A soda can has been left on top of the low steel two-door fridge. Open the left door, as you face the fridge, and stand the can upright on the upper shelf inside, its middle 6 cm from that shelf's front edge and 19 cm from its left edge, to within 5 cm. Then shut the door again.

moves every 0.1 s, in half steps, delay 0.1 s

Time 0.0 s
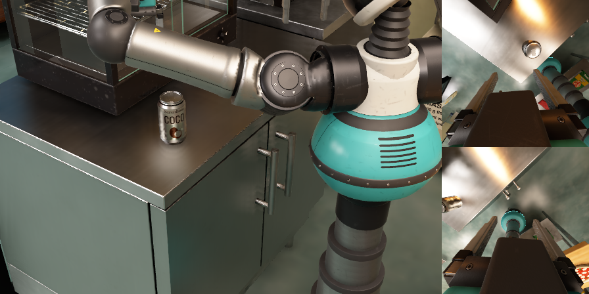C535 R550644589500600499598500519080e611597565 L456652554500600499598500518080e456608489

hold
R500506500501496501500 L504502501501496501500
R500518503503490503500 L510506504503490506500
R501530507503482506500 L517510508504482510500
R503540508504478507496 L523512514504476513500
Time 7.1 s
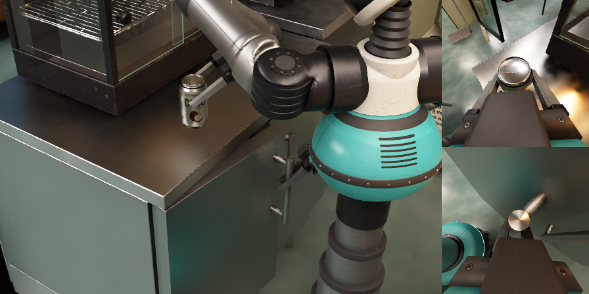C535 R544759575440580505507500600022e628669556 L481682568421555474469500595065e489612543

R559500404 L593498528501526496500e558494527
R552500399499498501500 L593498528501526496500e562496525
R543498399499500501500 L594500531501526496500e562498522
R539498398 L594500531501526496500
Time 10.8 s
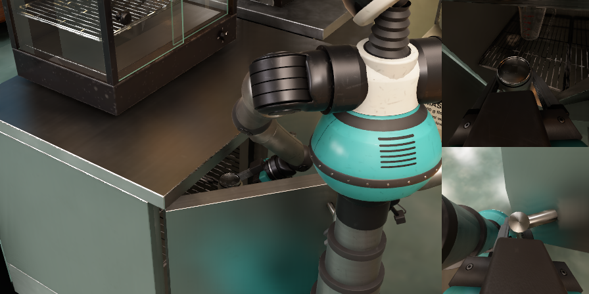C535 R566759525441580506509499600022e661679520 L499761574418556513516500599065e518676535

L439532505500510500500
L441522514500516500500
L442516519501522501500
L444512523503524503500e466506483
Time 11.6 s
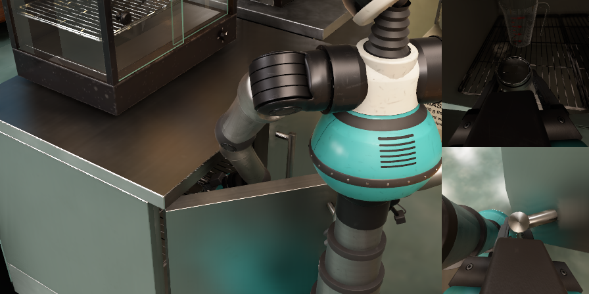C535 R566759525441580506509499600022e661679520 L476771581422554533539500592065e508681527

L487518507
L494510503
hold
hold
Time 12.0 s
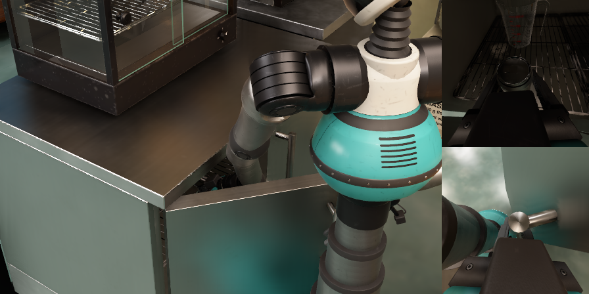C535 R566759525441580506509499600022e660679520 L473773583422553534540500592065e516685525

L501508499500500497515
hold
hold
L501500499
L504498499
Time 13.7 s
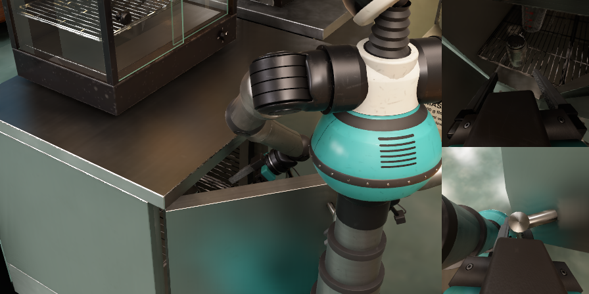C535 R566759525441580506509499600022e661679520 L507759575426566508511500599080e514676535

L593464499498496473500
L588450502497494472500
L567428507498492470500
L542410505498490467500
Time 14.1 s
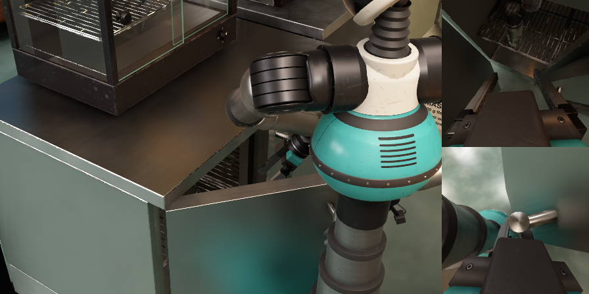C535 R566759525441580506509499600022e660679520 L529749575442581504507500600080e512670539

L517398500498492465500e422452507
L499394493498496465500e411450496
L486394486498498467500e409454484
L482400485498498470500e416458476
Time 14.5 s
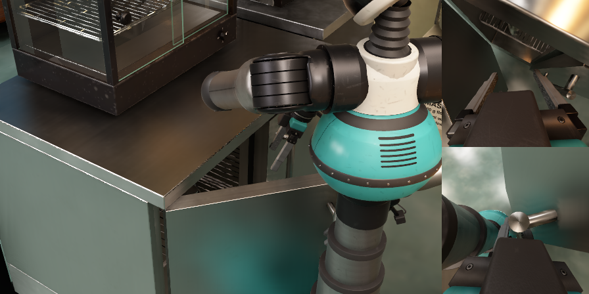C535 R566759525441580506509499600022e661679520 L533731574462592501503500600080e498662539

L484420487500500475500e435464478
L489442489498500482500
L494470494499500490500
L497490497
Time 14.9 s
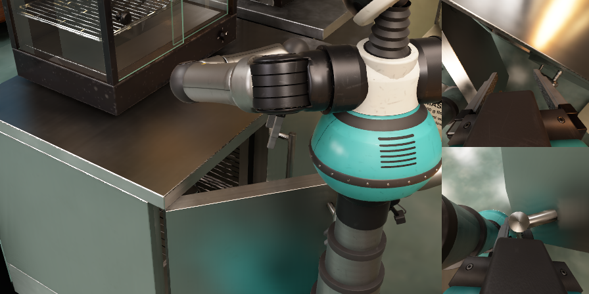C535 R566759525441580506509499600022e661679520 L530713571480598501503499600080e484655535

hold
hold
R496500513
R490500535
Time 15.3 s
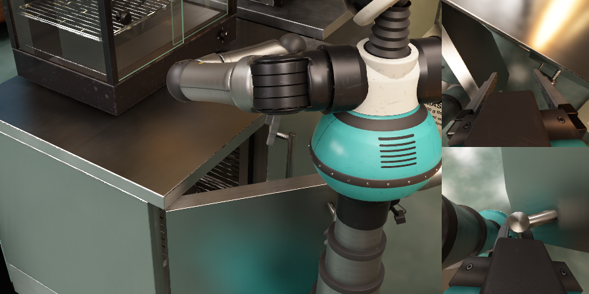C535 R566759525441580506509499600022e661679520 L529712571482598501503500600080e483654534

R483500568
R476500586499500499500e469486571
R471502595
R465502598499500499500
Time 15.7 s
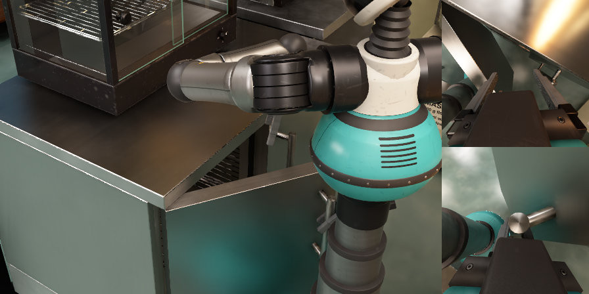C535 R562759540440580505507499600022e657677530 L530712571481598501503500600080e483654534

R461502594
R457502592499500499500
R452504591
R450504588499502499500
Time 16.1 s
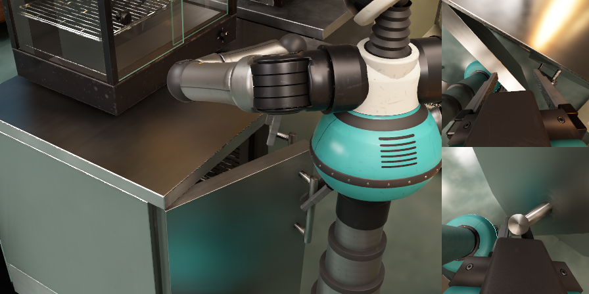C535 R553759560440580503505500600022e645673546 L530712571481598501503500600080e483654534

R445504584499502499500
R444504580
R448504570500502497500
R456504555
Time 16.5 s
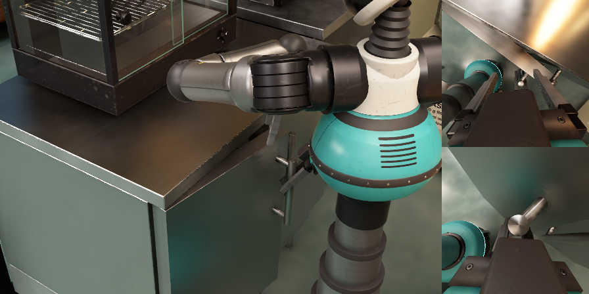C535 R541759577440580503505500600022e627667558 L529712571481598501503500600080e483654534

R471502538
R479502527
R483502523
R487504518
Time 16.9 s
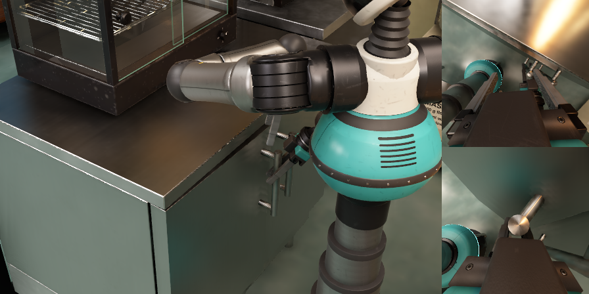C535 R533759585441580503504500600022e617669558 L529712571481598501503500600080e483654534

R501504504
hold
hold
R501502504500502500528
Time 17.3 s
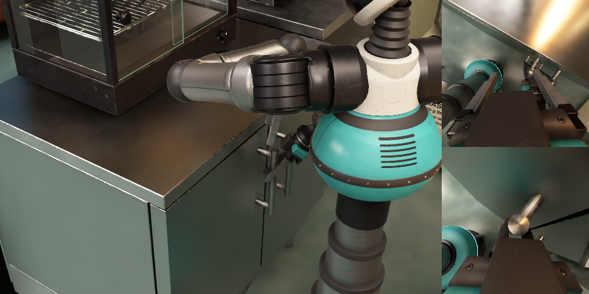C535 R532759586441580503504500600022e614670557 L529712571481598501503500600080e483654534

hold
hold
hold
L500500500
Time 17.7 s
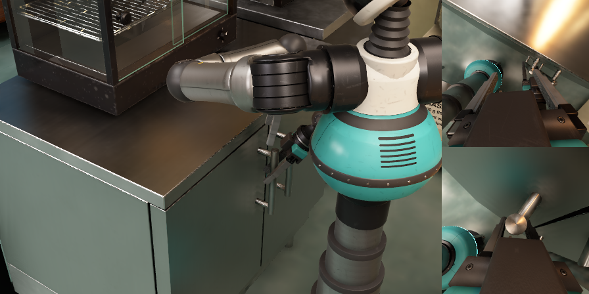C535 R532759587441580503505500600044e614670557 L529712571481598501503500600080e483654534

R500502500
R506494500
R517478497
R533464496501498501505
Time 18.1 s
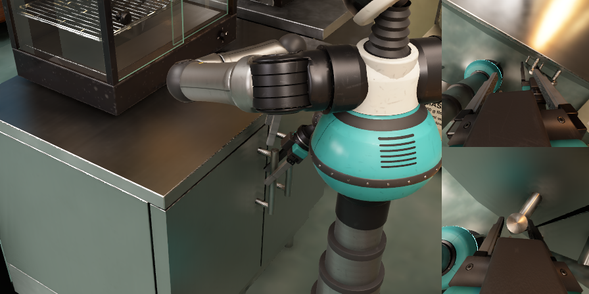C535 R533758587441580503505500600050e615670557 L529712571481598501503500600080e483654534

R547454490
R558452484500500500520e571450519
R564454478e575450512
R559462474497500500517e568462502
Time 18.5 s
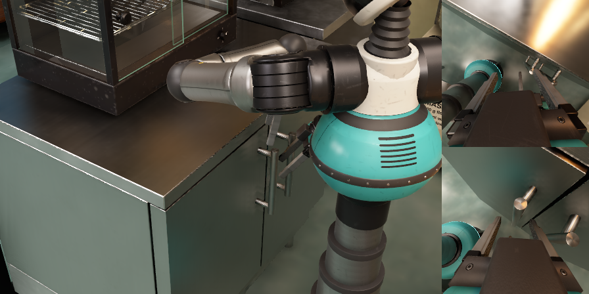C535 R544748584441580504505499600068e627662562 L529712571481598501503500600080e483654534

R547472479e554474494
R530482487e533484496
hold
hold
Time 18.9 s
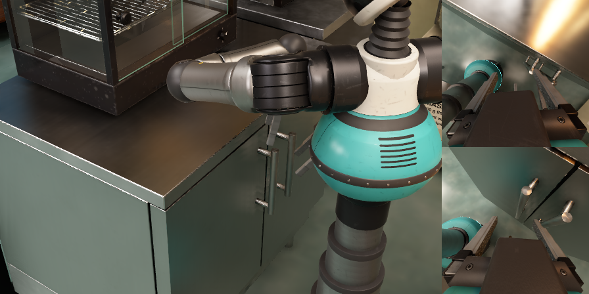C535 R553743581440580503505500600080e639655561 L529712571481598501503500600080e483654534

hold
R500500500
hold
hold
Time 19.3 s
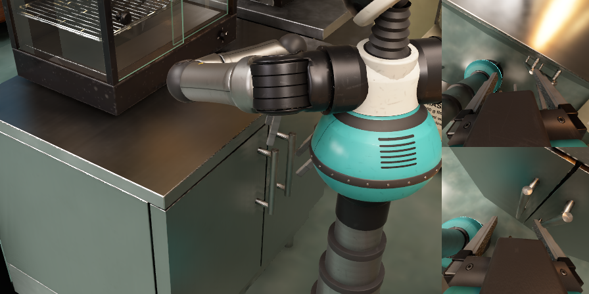C535 R552743581440580503505500600080e639655561 L529712571481598501503500600080e483655534

hold
hold
hold
hold
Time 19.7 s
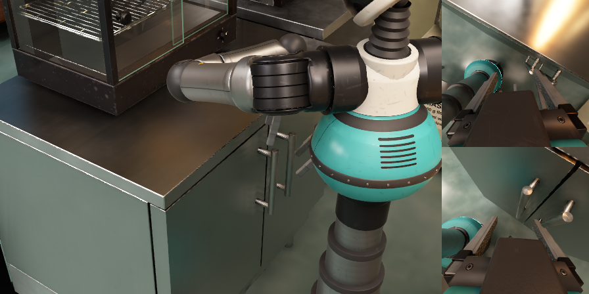C535 R552743581440580503505500600080e639655561 L529712571481598501503500600080e483655534

done
